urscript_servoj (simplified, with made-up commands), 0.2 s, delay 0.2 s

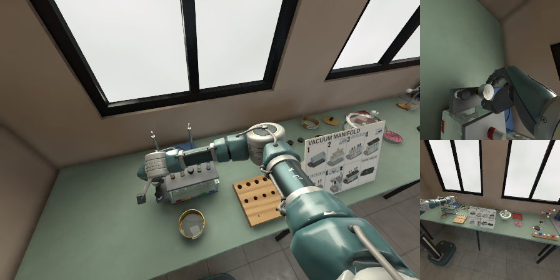R joints 74 14 -101 95 42 -56 33, 513 134 109, 19 -20 -96, 52 85 -8, 39, tips 15 20 124, 24 74 125, 6 74 125, -10 41 66, -22 39 60. Torso joints 781. Base. Head -12 46. Camera 133 -19 703, 68 -14 -72, -21 -98 0
servoj([1.2955, 0.2433, -1.7616, 1.6538, 0.7309, -0.9700, 0.5725])
rq_move(152)
set_thumb([0.015, 0.020, 0.124])
set_index([0.024, 0.074, 0.125])
set_middle([0.006, 0.074, 0.125])
set_ring([-0.010, 0.041, 0.066])
set_little([-0.022, 0.039, 0.060])
set_torso([0.781])
set_base([0.000, 0.000, 0.0000])
set_head([-0.2102, 0.8013])

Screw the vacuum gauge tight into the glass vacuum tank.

servoj([1.2332, 0.1181, -1.6941, 1.5823, 0.6168, -1.3533, 1.0361])
rq_move(201)
set_thumb([0.016, 0.033, 0.122])
set_index([0.023, 0.068, 0.124])
set_middle([0.006, 0.069, 0.123])
set_ring([-0.010, 0.041, 0.063])
set_little([-0.021, 0.039, 0.057])
set_torso([0.779])
set_base([0.000, 0.000, -0.0001])
